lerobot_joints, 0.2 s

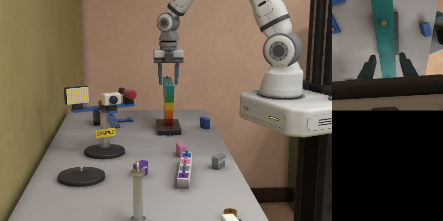R joints 52 22 122 0 36 60, 327 -340 194, 0 0 -100, -93 38 0, 48. Torso joints 548. Base. Camera 1187 1431 533, -42 -88 -22, -90 43 0
{"j1.pos": 51.8, "j2.pos": 22.0, "j3.pos": 122.1, "j4.pos": -0.2, "j5.pos": 36.0, "j6.pos": 60.5, "grip.pos": 44, "t1.pos": 547.6, "forward.pos": 0.0, "left.pos": 0.0, "turn_left.pos": 0.0}

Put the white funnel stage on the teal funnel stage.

{"j1.pos": 50.0, "j2.pos": 19.2, "j3.pos": 122.7, "j4.pos": -0.2, "j5.pos": 38.2, "j6.pos": 62.3, "grip.pos": 49, "t1.pos": 547.6, "forward.pos": -0.2, "left.pos": 0.0, "turn_left.pos": 0.0}
